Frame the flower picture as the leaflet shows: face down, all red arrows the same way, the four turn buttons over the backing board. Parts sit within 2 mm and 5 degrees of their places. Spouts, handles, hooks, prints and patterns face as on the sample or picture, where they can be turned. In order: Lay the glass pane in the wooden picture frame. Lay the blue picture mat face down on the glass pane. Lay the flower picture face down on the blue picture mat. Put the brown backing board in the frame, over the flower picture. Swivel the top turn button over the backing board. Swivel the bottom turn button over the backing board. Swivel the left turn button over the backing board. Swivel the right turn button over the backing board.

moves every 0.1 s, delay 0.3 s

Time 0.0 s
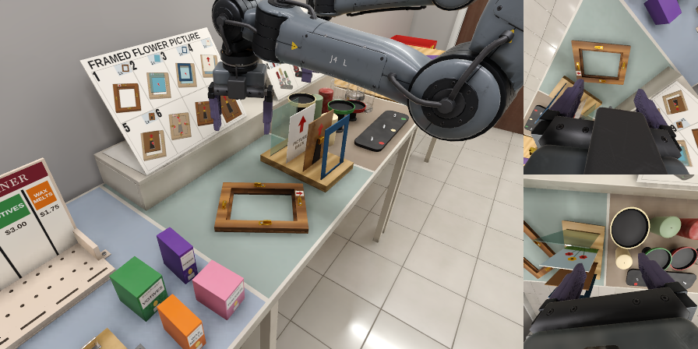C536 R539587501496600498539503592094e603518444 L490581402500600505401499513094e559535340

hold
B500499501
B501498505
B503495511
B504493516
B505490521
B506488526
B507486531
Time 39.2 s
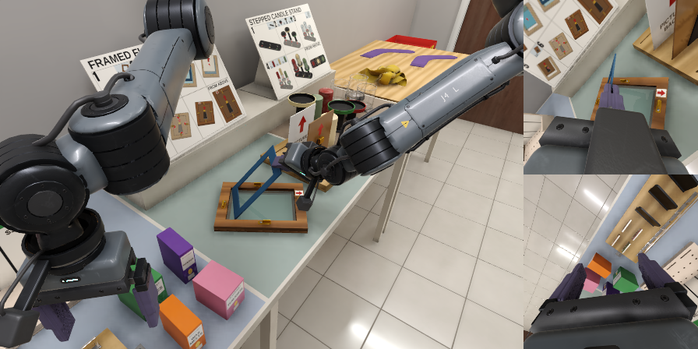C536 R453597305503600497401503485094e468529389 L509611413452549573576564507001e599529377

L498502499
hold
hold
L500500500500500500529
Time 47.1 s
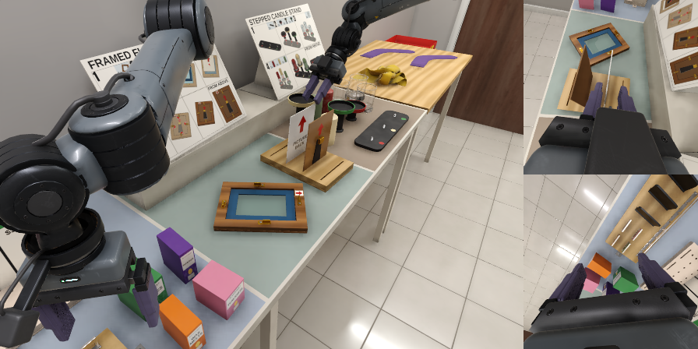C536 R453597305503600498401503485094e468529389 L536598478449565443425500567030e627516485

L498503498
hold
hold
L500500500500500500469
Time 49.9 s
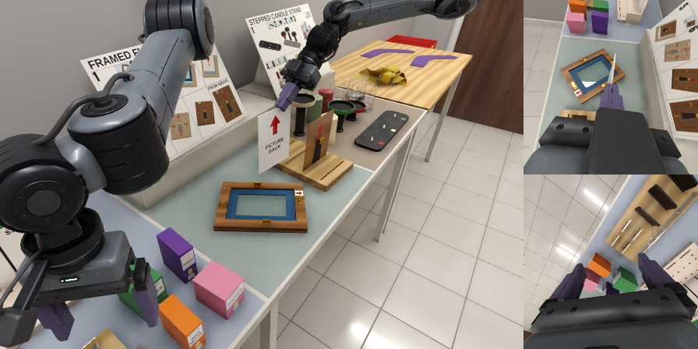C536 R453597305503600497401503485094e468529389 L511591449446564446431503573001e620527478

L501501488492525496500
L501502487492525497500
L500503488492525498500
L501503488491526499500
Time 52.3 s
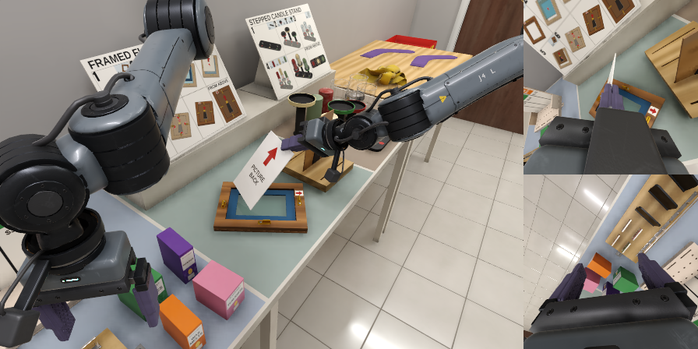C536 R453597305503600498401503485094e468529389 L514603422431550553570564531001e626529393

L499506500
L499509500
L498512500500501500500
L498513498500502500500
L497510496500503500500
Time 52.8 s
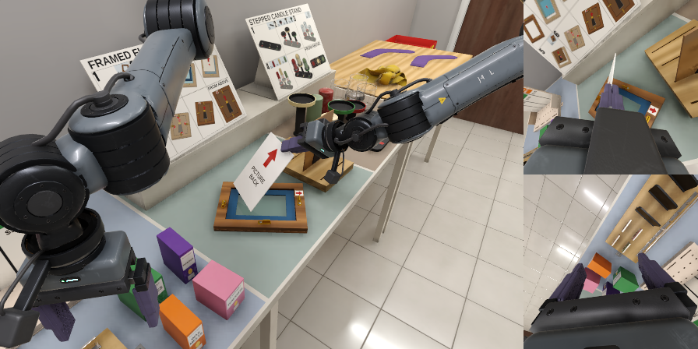C536 R453597305503600498401503485094e468529389 L514604422431550553570564531001e625529393

L497506493500507500500
L496504490500512500500
L493502486500515500500
L492500484500516500500
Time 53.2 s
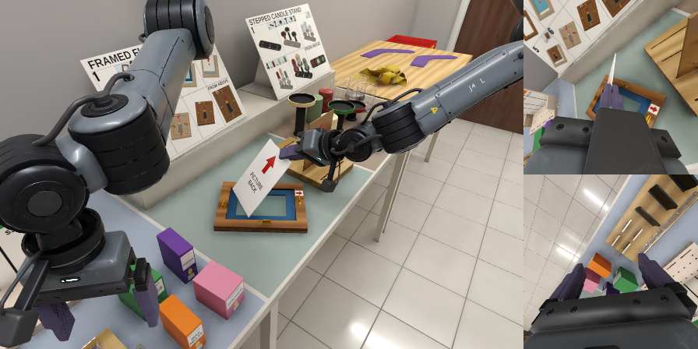C536 R453597305503600498401503485094e468529389 L513609421432549555571564529001e621531392

L491500484500517500500
L490500485500516500500
L490500488500513500500
L493500491500509500500
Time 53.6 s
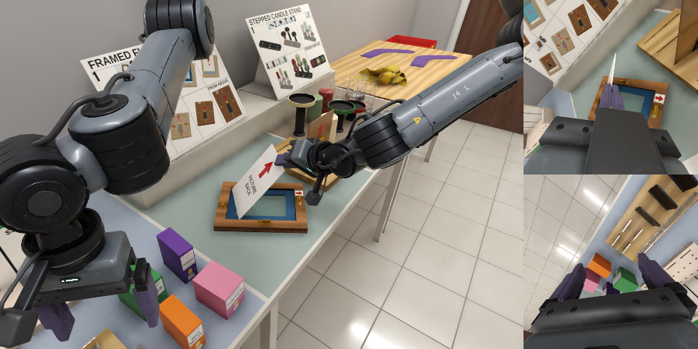C536 R453597305503600497401503485094e468529389 L511611416445549568575564514001e607530382

L496500495500505500500
L497501498
hold
hold
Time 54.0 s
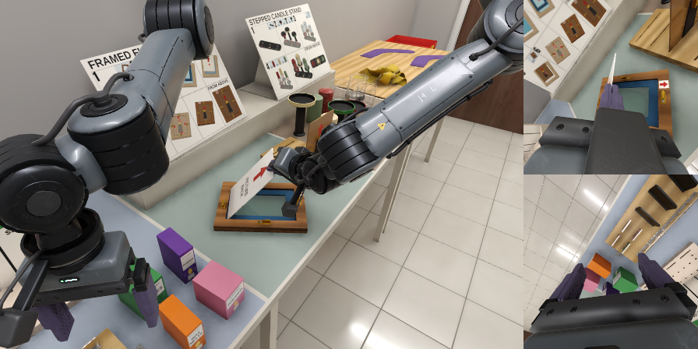C536 R453597305503600497401503485094e468529389 L507611410460549577576565499001e589526373

hold
L500500500500500500530
hold
hold
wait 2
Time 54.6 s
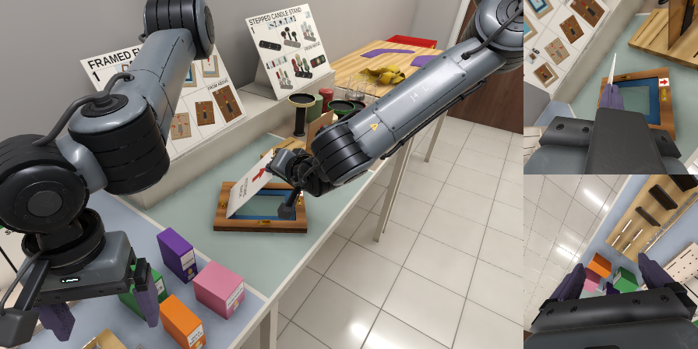C536 R453597305503600498401503485094e468529389 L506611410461549578576565498001e587526373

hold
L502502500
L505506500
L509512500
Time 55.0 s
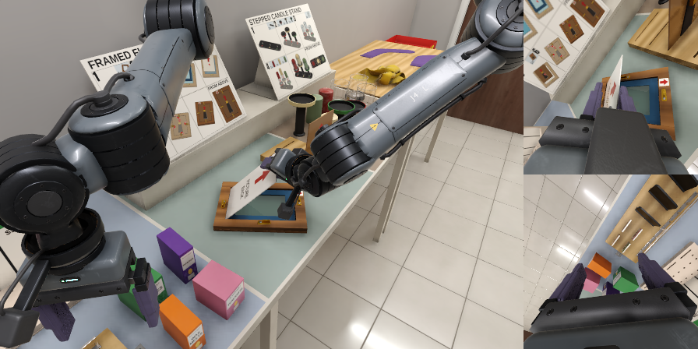C536 R453597305503600498401503485094e468529389 L506611410461549578576565498030e587526373

L514519500
L516525500
L516528500
L514528500
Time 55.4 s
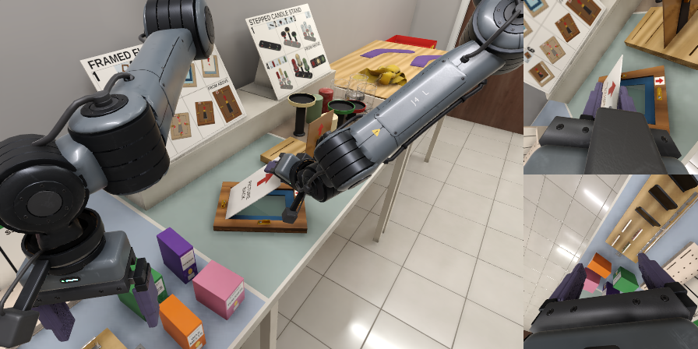C536 R453597305503600498401503485094e468529389 L508614410461549578576565498030e587527373

L511527499
L508524499
L506520500
L505515500
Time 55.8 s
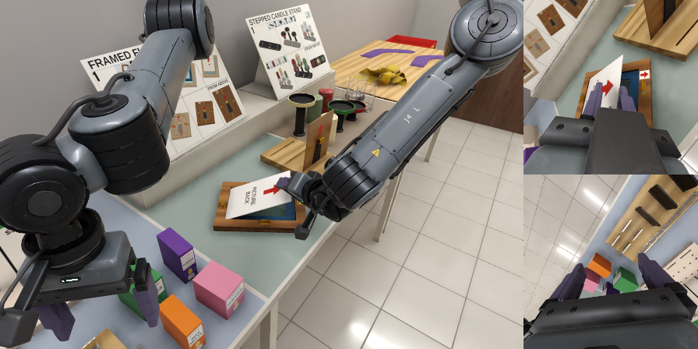C536 R453597305503600498401503485094e468529389 L515625410461549578576565498030e583529377

L505509500
L506505500
L507502499
L507499499
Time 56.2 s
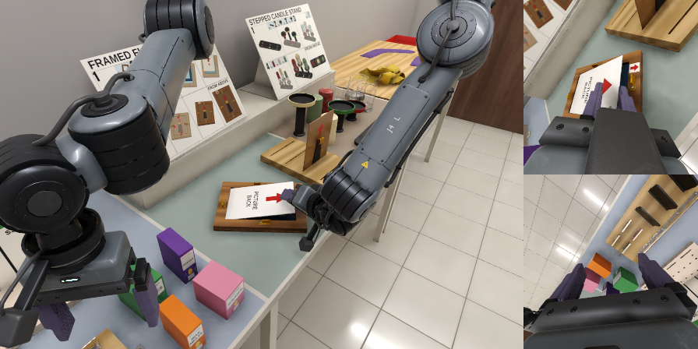C536 R453597305503600498401503485094e468529389 L518635409461549578576565498030e574532381

L506495500
L505494500
L503494499
L500495500
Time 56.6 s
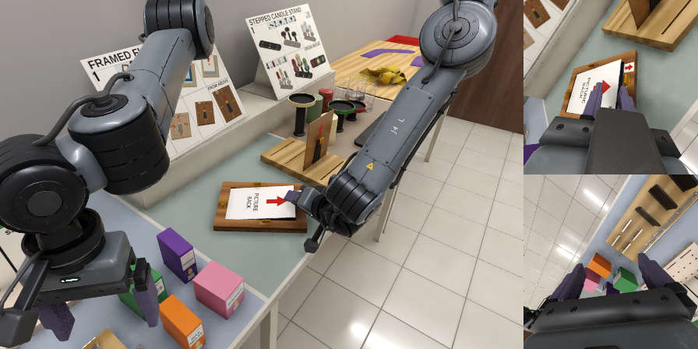C536 R453597305503600498401503485094e468529389 L521635409461549578576565498030e576532381

hold
hold
hold
L501494500
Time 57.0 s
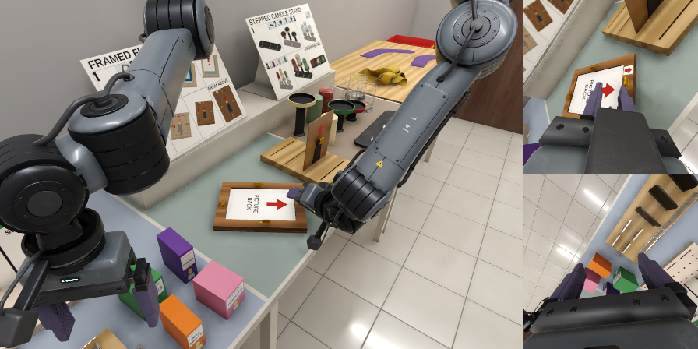C536 R453597305503600497401503485094e468529389 L522633409461549578576565498030e581531379

L502487501
L504478502500498499500
L505471505500494498500
L506470512501487496500
L507472519501481495500
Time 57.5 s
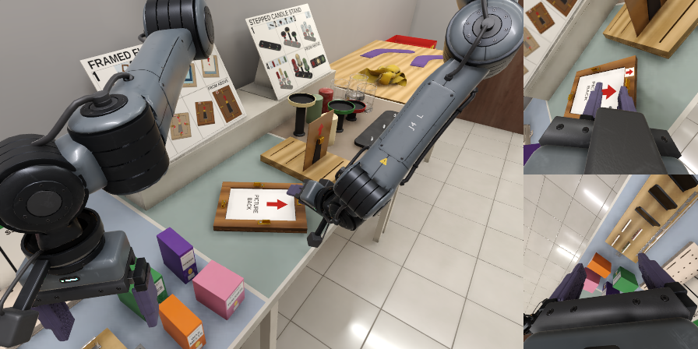C536 R453597305503600498401503485094e468529389 L523630409461549578576565498030e585530378

L507474523502477494500
L507476524503474494500
L507478524503473494500
L508479525504473494500
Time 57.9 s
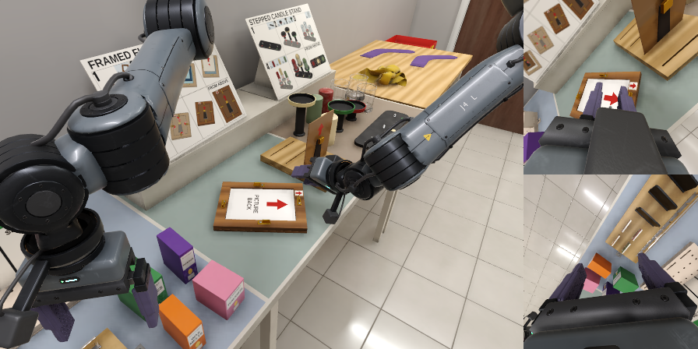C536 R453597305503600497401503485094e468529389 L525618414450552570579560512030e611528382

L509480524505473494500
L509482524505473494500
L509484524505473495500e531482539
L510485525506473496500e525482537
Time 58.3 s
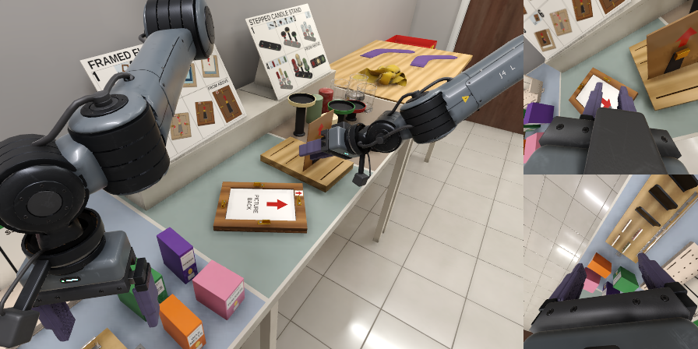C536 R453597305503600498401503485094e468529389 L529608425432555548573550546030e637525401

L511486524506473497500e521483537
L511488524506473497500
L510489524507473498500
L510490524507473499500
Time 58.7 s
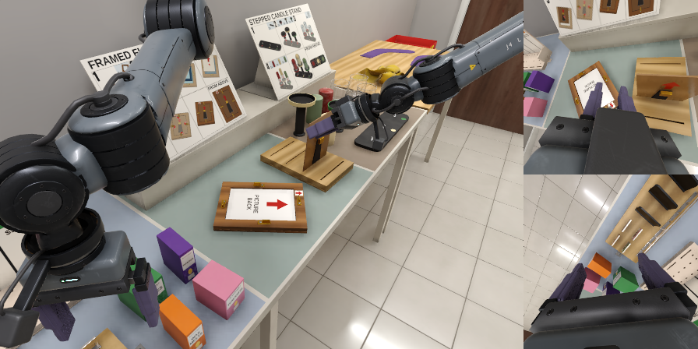C536 R453597305503600498401503485094e468529389 L533601434423559525555541573030e651517418

L512492524507473499500
L512493525507473499500
L512494525507473500500
L512495524507473502500
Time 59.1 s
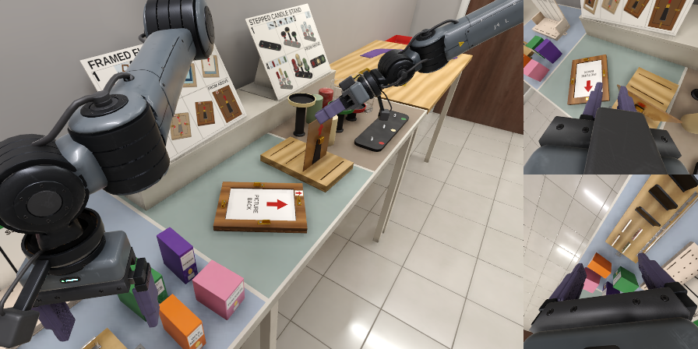C536 R453597305503600498401503485094e468529389 L538595445421561496517528594030e656512434

L512497524507473502500
L512498525506473503500
L512499525506473504500
L512500524506473504500
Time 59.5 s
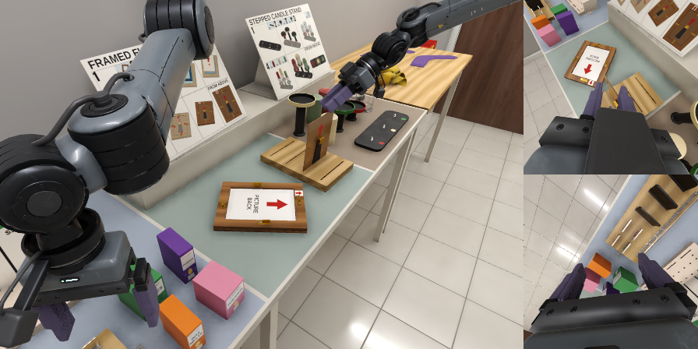C536 R453597305503600498401503485094e468529389 L544592456428563472477517596030e654511450

L510502519505477503500
L507503515504482503500e481502526
L504504507502488502500
L500503502501494501500
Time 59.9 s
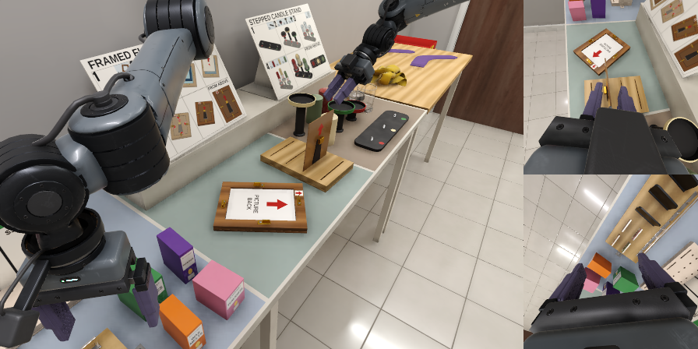C536 R453597305503600498401503485094e468529389 L550592467441564451439505579030e647511468

L499502500
hold
hold
L498502498
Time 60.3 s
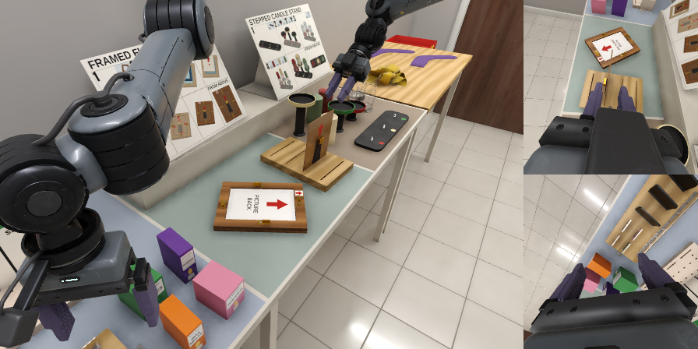C536 R453597305503600498401503485094e468529389 L552593471449564442425500566030e641511476

L496505496
L494508493
L491511490
L490513489
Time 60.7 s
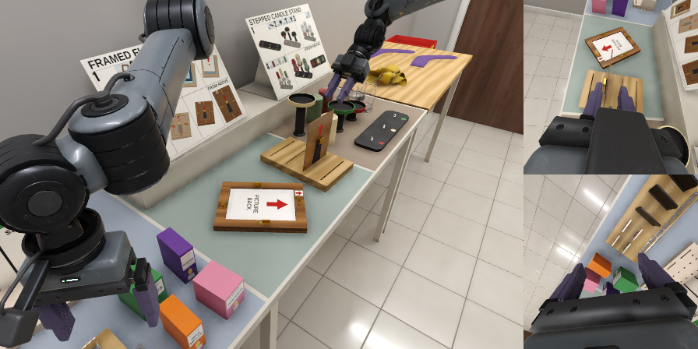C536 R453597305503600498401503485094e468529389 L552594471449564442425500566030e641511476

L490513489
L492510490
L494508493
L496505496
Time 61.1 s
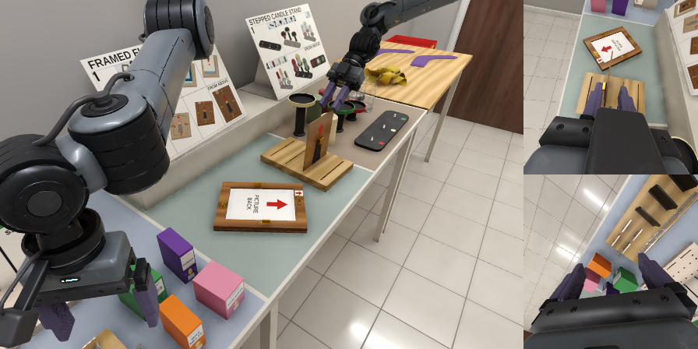C536 R453597305503600497401503485094e468529389 L548599466449564442425500566030e638515475

L498503498
L499501499
hold
L500500500500500500469
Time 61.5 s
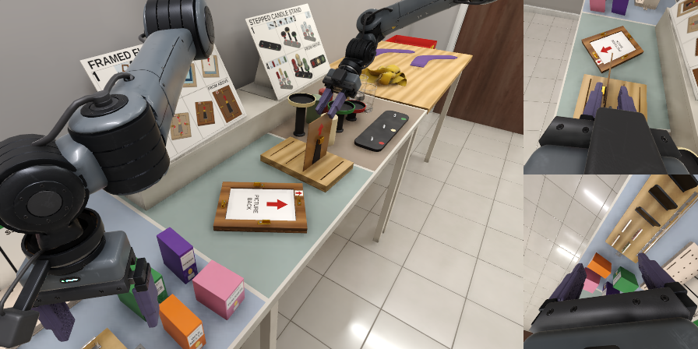C536 R453597305503600498401503485094e468529389 L545602464449564442425500566030e636517475

hold
hold
hold
hold
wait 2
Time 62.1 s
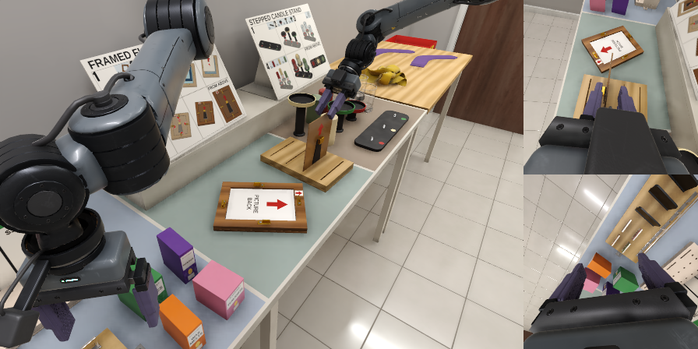C536 R453597305503600498401503485094e468529389 L545602463449564442425500566030e636518475

hold
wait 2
L500497500
L500493500
L500487500
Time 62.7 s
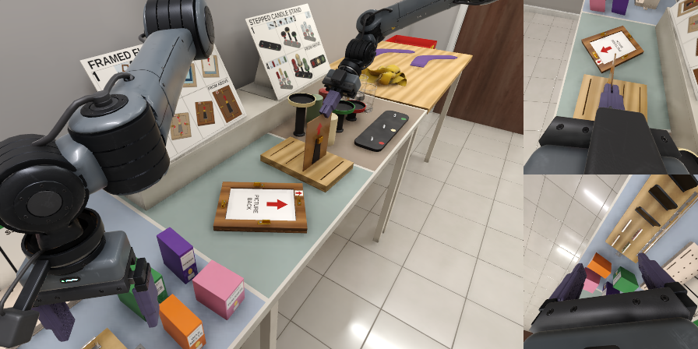C536 R453597305503600498401503485094e468529389 L545602463449564442425500566001e636518475

L499483498
L493482491
L485484483
L475489472
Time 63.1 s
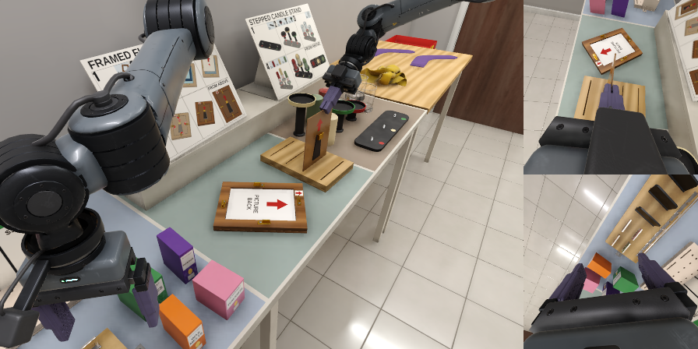C536 R453597305503600498401503485094e468529389 L545598463449564443425500566001e637516475

L468494464e488517492
L464496461500501500500e485521490
L466497462499503500500
L473498469498508498500
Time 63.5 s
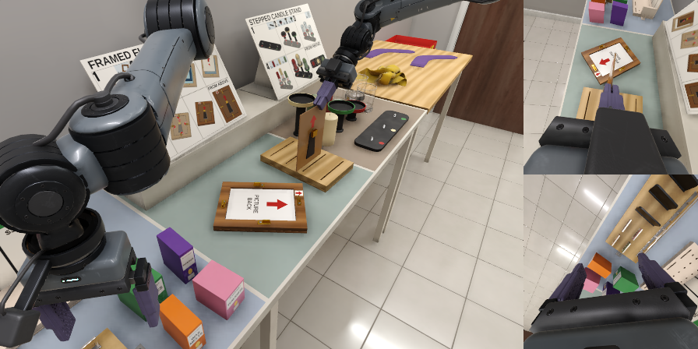C536 R453597305503600498401503485094e468529389 L537592454449564442425500566001e637517474

L481499476496514497500
L488500484494520496500
L493500489493524496500
L495501492493525496500
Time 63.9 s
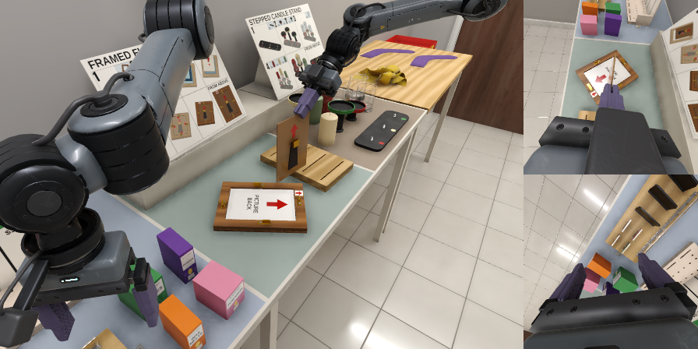C536 R453597305503600497401503485094e468529389 L523591439446564446431503572001e631526469

L496501492492525496500
L495501492492525497500
L495502493492525498500
L495503493491525500500
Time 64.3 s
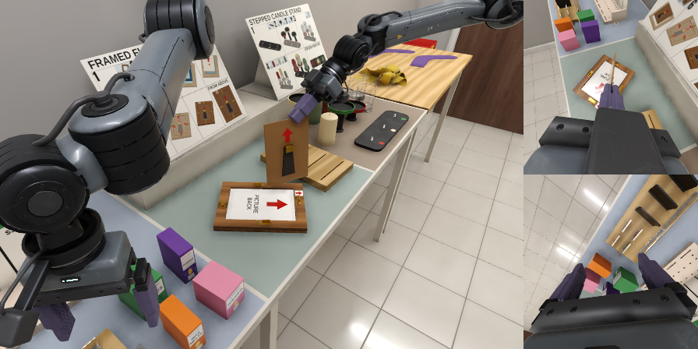C536 R453597305503600497401503485094e468529389 L520591434433563461462516591001e637527455

L496504493491526500500
L496504493491526500500
L496504492492525501500
L496505493492525503500e498499462
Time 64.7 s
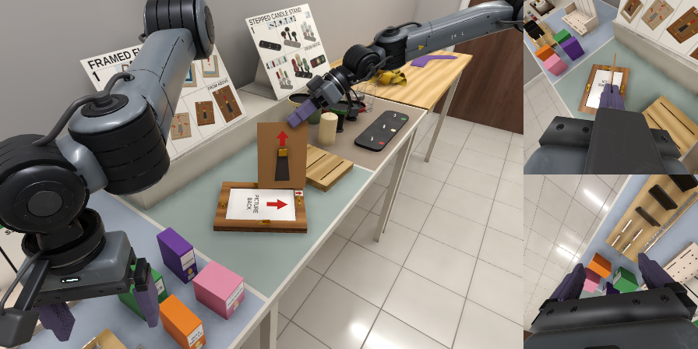C536 R453597305503600497401503485094e468529389 L518593431423561480499529596001e643527440

L497505493492525504500e495500462
L497506493492525504500
L497506494493525504500
L497506494493525505500
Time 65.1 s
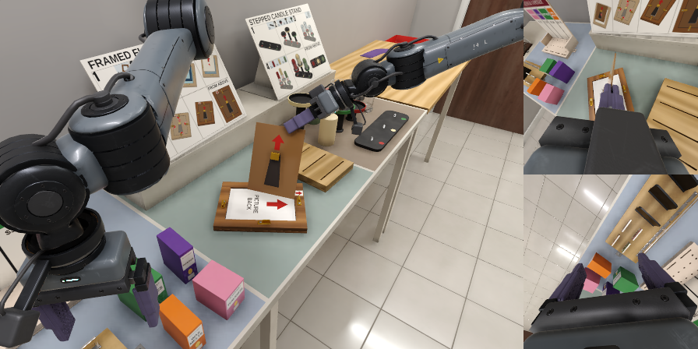C536 R453597305503600497401503485094e468529389 L516595428418558504534542584001e644526424

L497507493494525506500
L498508493494525506500
L498508493495524507500
L499508495496520506500
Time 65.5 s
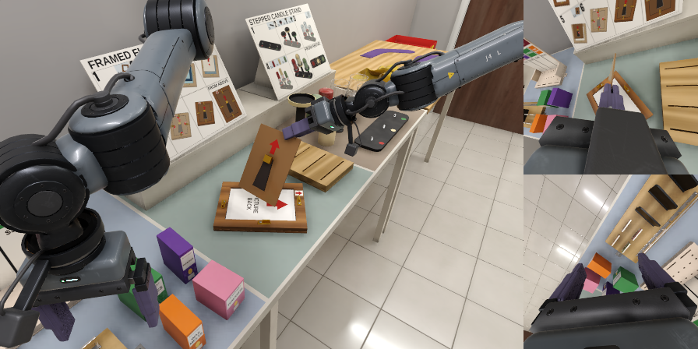C536 R453597305503600497401503485094e468529389 L515598425421554529558554561001e639527409

L500508496497515504500
L500507498498508502500
L500505499499503501500
L500503500
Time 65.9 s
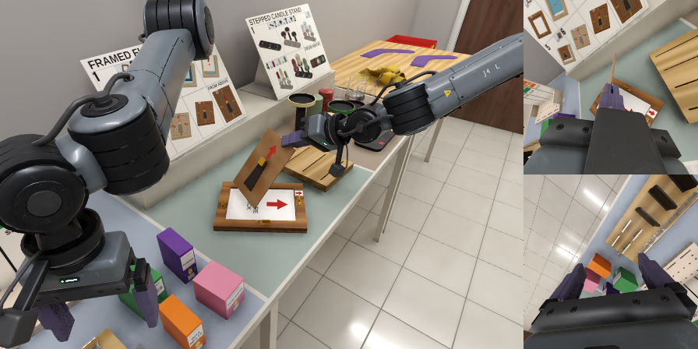C536 R453597305503600497401503485094e468529389 L514601422429549550569563535001e629528396

hold
hold
hold
L499502501
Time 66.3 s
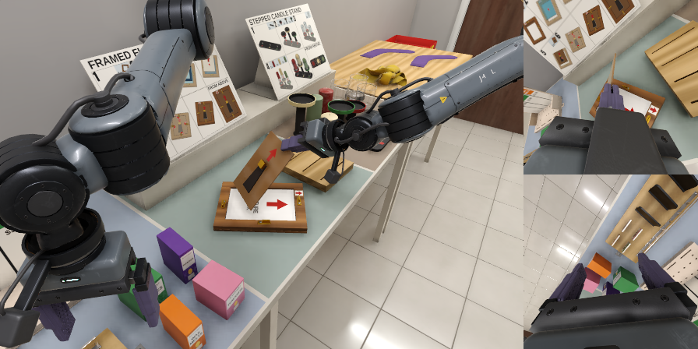C536 R453597305503600498401503485094e468529389 L514603422431549553570565531001e626529393

L499505501501500500500
L499509501
L498512500500501500500
L498511499500502500500
L497509496500503500500
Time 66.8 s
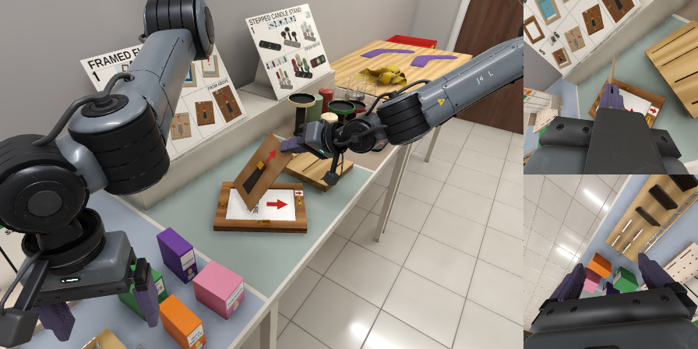C536 R453597305503600498401503485094e468529389 L514605422431549554570564531001e625529393

L497507493500507500500
L495503490500512500500
L493501486500515500500
L492500484500516500500
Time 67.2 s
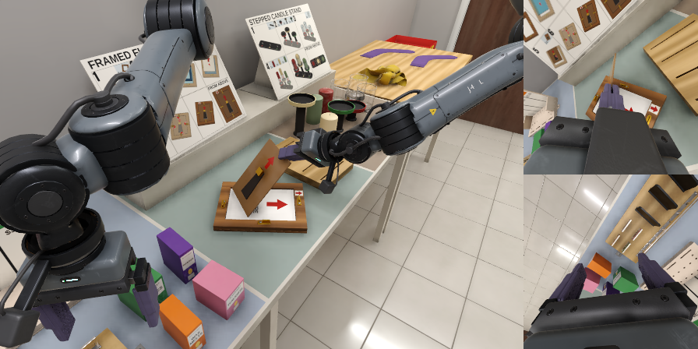C536 R453597305503600498401503485094e468529389 L513609421434549557571564528001e621531392

L492500484500517500500
L491500485500516500500
L491500488500513500500
L492500492500509500500
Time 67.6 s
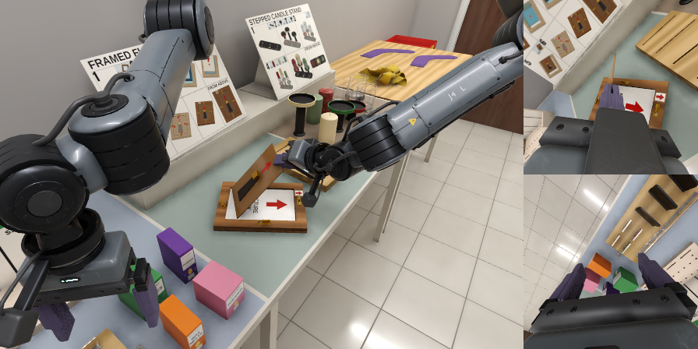C536 R453597305503600497401503485094e468529389 L510610416446548569575564514001e606530381

L495500496499505500500
L497500498
L499500500500500500500
L500500500
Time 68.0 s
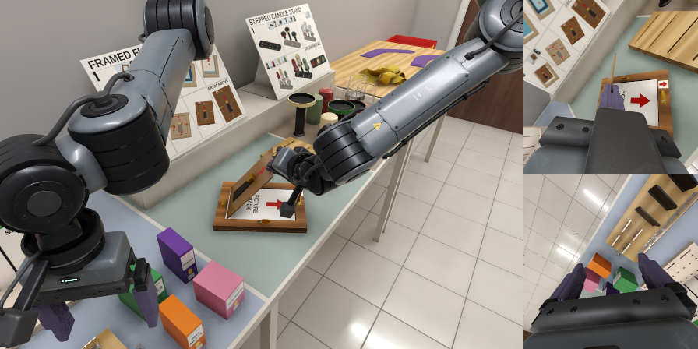C536 R453597305503600497401503485094e468529389 L506610410461548578576564498001e588526373

hold
hold
L500500500500500500529
hold
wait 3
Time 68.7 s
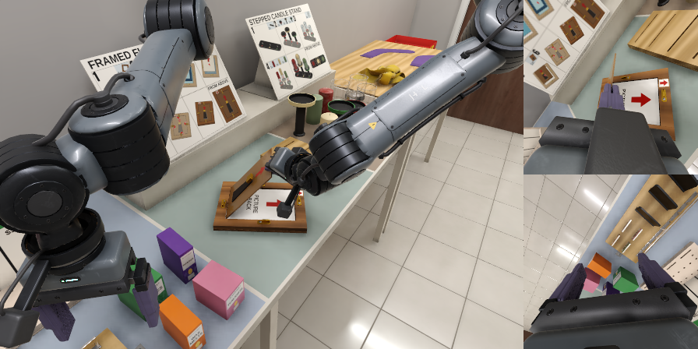C536 R453597305503600498401503485094e468529389 L506610410462549578577564497001e587526373

hold
hold
hold
L502502500
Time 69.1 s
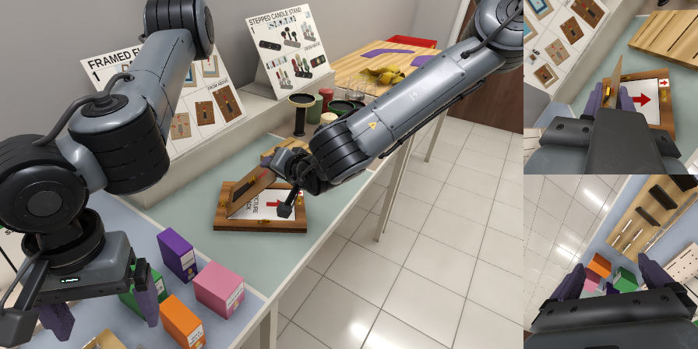C536 R453597305503600498401503485094e468529389 L506610410462549578577564497030e587526373

L505506500
L509512500
L514519500
L516525499
L516529499
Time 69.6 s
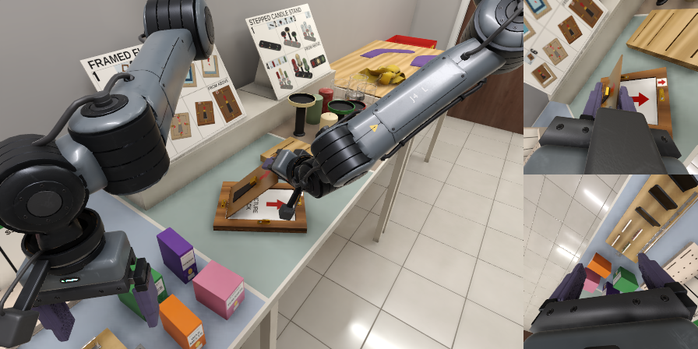C536 R453597305503600498401503485094e468529389 L507612410462549578577564497030e587526373

L514529500
L511527500
L508524499
L506521500
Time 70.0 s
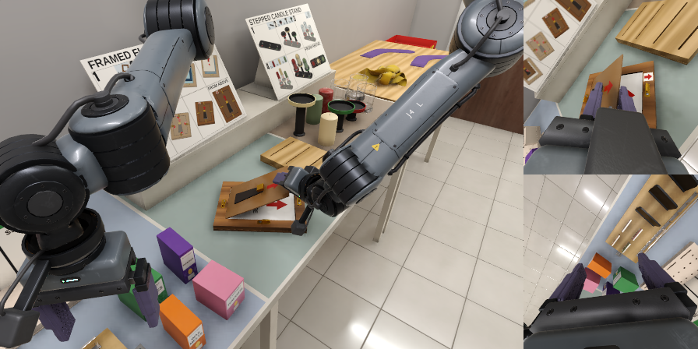C536 R453597305503600498401503485094e468529389 L514623410462549578577564497030e584528375

L505515500
L505509500
L506505499
L507502500
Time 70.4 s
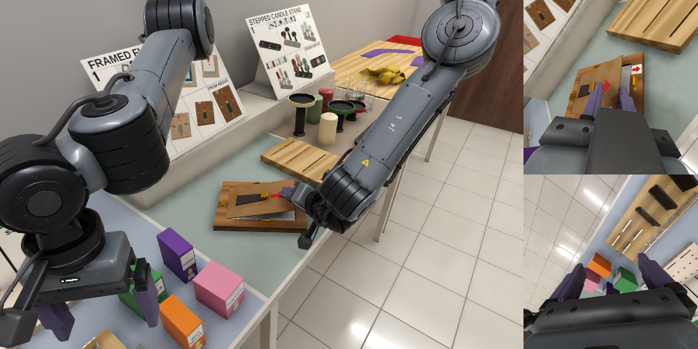C536 R453597305503600498401503485094e468529389 L518633410462549579576564497030e575531380

L507499500
L506496499
L504494499
L502493500
